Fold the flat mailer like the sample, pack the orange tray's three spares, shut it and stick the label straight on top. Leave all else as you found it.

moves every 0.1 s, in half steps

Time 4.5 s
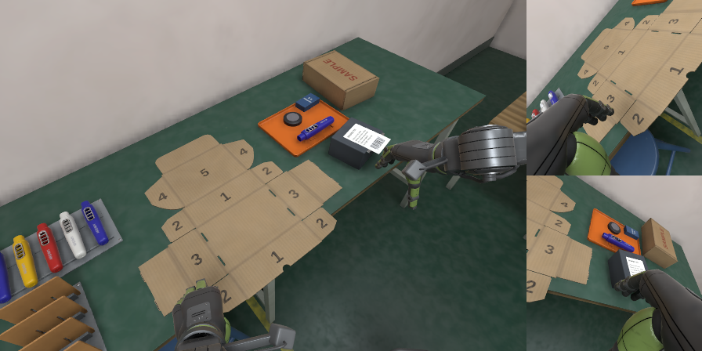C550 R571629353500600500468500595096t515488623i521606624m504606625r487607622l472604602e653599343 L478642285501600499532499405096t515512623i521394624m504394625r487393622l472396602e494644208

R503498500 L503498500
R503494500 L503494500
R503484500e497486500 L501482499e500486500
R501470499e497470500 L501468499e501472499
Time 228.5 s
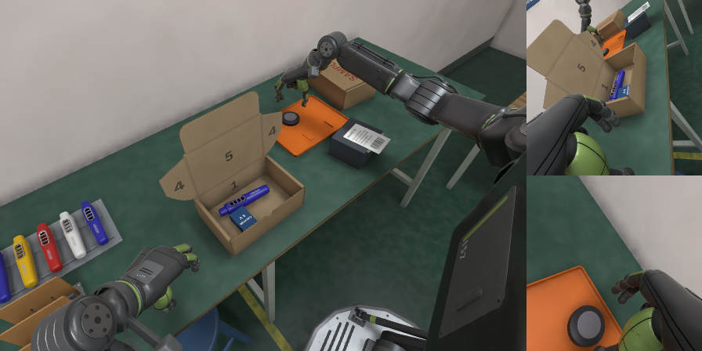C550 R520648458500600500409500541078t515503625i524598625m507594625r490540566l479540559e599612401 L461636300502599514464514408055t515488624i524418626m506418625r490459566l478461560e489631227

R500492497
hold
Rt500498500
hold
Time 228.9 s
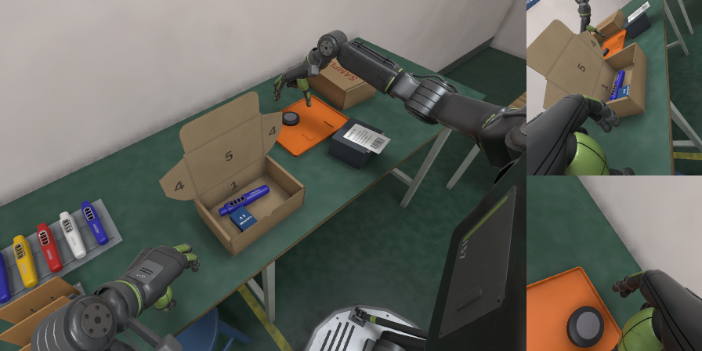C550 R520648458500600500409500541096t515491624i524602625m507602625r490540566l479540559e599612401 L461636300502599514464514408055t515488624i524418626m506418625r490459566l478461560e489631227

R499508499500506500500t500507500i500495500m500495500
R492538500501522501500t500507500
R489564499503528500500i500495500m500495500
R493570498501520499500t500505500i500496500m500495500
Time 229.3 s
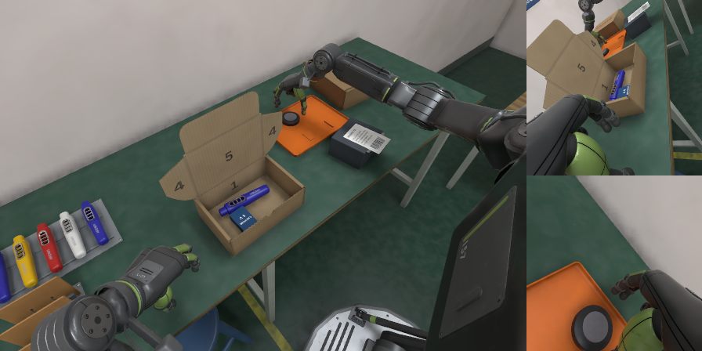C550 R518658459500600501416500554084t515498624i524597625m507597625r490540566l479540559e598616400 L461636300502599514464514408055t515488624i524418626m506418625r490459566l478461560e489631227

R496560498500510500500t500507500i500495500m500495500
R500544497t500507500i500495500m500495500
R502528496t500506500i500495500m500495500
R506528495499500496500t500506500i500495500m500494501
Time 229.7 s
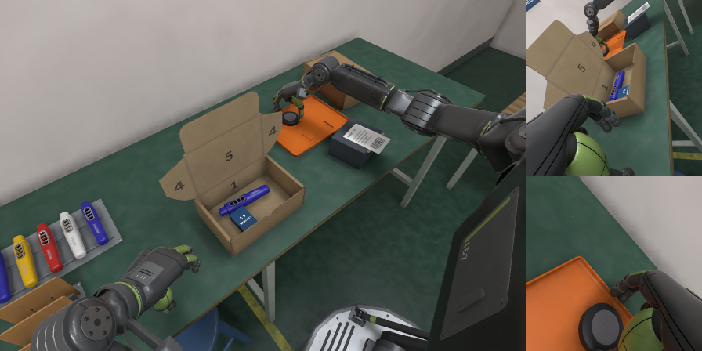C550 R517663459497600502417496556073t515504624i524593625m506592624r490540566l479540559e597619398 L461636300502599514464514408055t515488624i524418626m506418625r490459566l478461560e489631227

Rt500501500i500494500
Ri500494500
Ri500493500m500494501
Ri500493501
R509524495i500493501
R509522495m500499501
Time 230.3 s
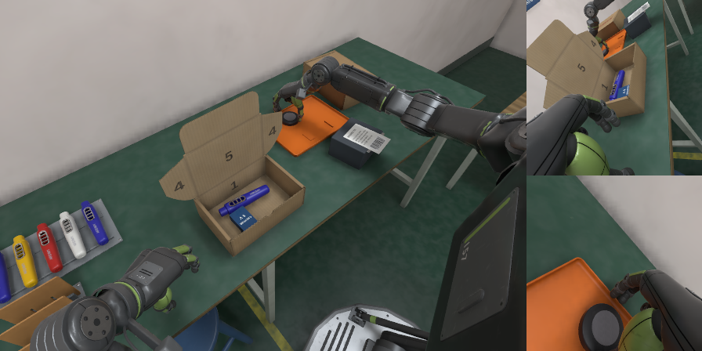C550 R517663459497600503418496557071t515504624i524590625m506590625r490540566l479540559e597619398 L461636300502599514464514408055t515488624i524418626m506418625r490459566l478461560e489631227

R509512495i500494500
R509492495e501486507
R507462496i500495500m500499501
R503422497i500495500m500500501
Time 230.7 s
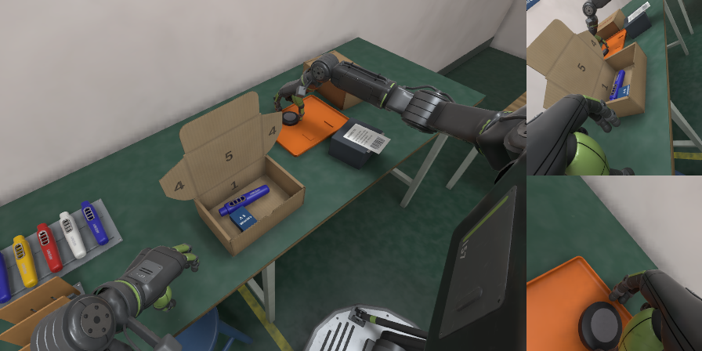C550 R517661459500600501417499556067t515505624i524584625m506589625r490540566l479540559e598617399 L461636301502599514464514408055t515488624i524418626m506418625r490459566l478461560e489631227

R502412496i500495500m500501500
R502448496i500495500
R501484499i500495500
Ri500495500
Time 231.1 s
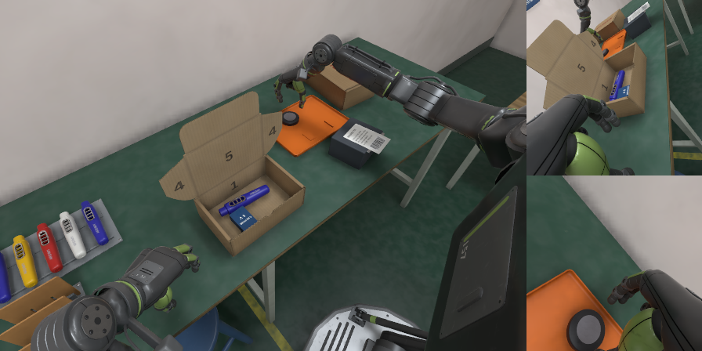C550 R518649459500600501417500556064t515505624i524578625m506590625r490540566l479540559e598613401 L461636300502599514464514408055t515488624i524418626m506418625r490459566l478461560e489631227

Ri500495500
R500496497i500495500
Rt500501500i500503500m500497500
R500492497t500489500i500526500m500509500
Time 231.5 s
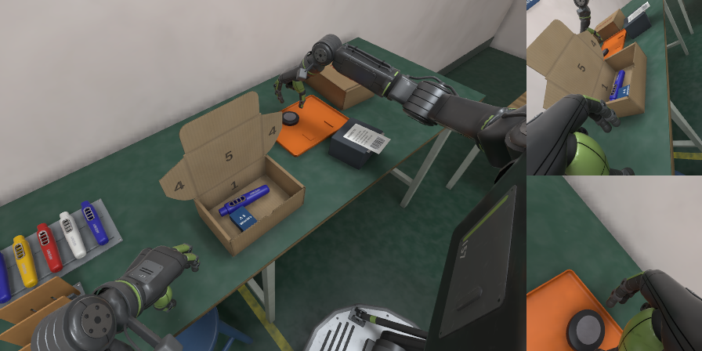C550 R518649459500600500417500556061t515506624i524573625m506590625r490540566l479540559e598613401 L461636300502599514464514408055t515488624i524418626m506418625r490459566l478461560e489631227

R501488499t500486500i500526501m500512500
R501488499
Ri500508499
Rm500502500
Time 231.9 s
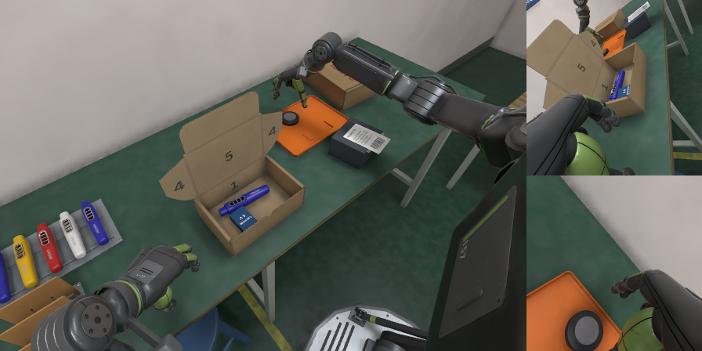C550 R518648459500600500417500556094t515492624i524600626m506602625r490540566l479540559e598612401 L461636300502599514464514408055t515488624i524418626m506418625r490459566l478461560e489631227

hold
Rt500502501i500499500m500498500
R500522497t500506501i500496500m500496500
R500558497t500506500i500496500m500496500
R500574497t500503500i500496500m500495500
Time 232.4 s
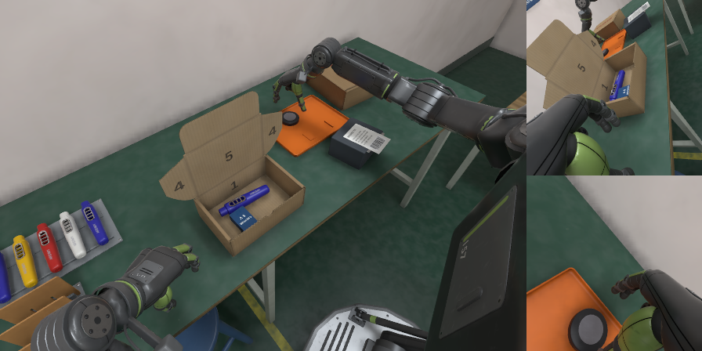C550 R517654459500600500417500556087t515496625i524598626m506599625r490540566l479540559e597615400 L461636300502599514464514408055t515488624i524418626m506418625r490459566l478461560e489631227

R501570499i500496500m500495500
R501550499t500501499m500495500
R503534497t500503500i500497500m500495500
R504526496t500504500i500496500m501500500
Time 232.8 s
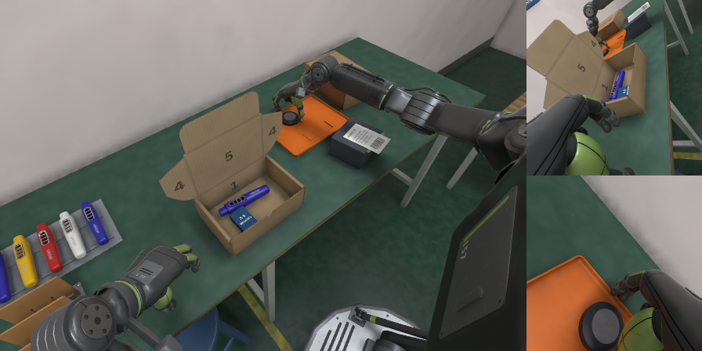C550 R517664459498600501417498556080t515498625i524594625m506594625r490540566l479540559e597618398 L461636300502599514464514408055t515488624i524418626m506418625r490459566l478461560e489631227

Rt500504500i500496500m500501500
Rt500504500i500495500
R506522495t500503499i500494500
Rt500504500i500497501
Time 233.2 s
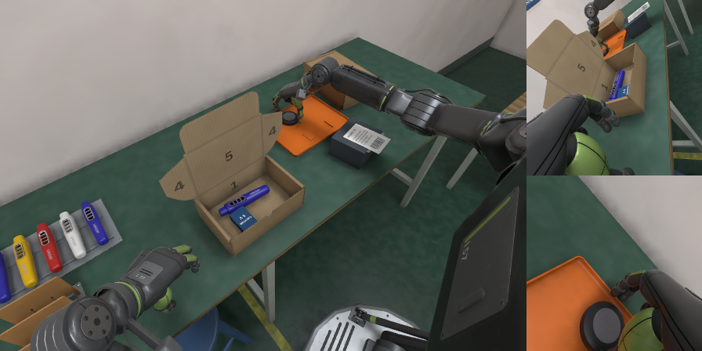C550 R517664459497600502417496556075t515503625i523593625m506595625r490540566l479540559e597619398 L461636300502599514464514408055t515488624i524418626m506418625r490459566l478461560e489631227

Rt500504500
Rt500506500
hold
R506518495t500504500i500498500
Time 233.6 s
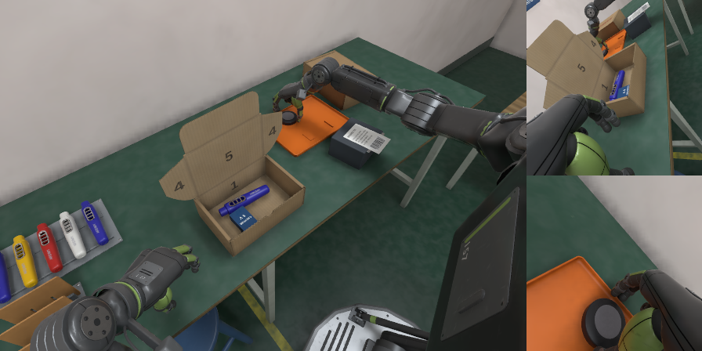C550 R517664459497600502418496556070t515509624i523593625m506595625r490540566l479540559e597619398 L461636300502599514464514408055t515488624i524418626m506418625r490459566l478461560e489631227

R506512495t500504500
R507494496t500504500
R506472497t500504500
R503440497t500503500
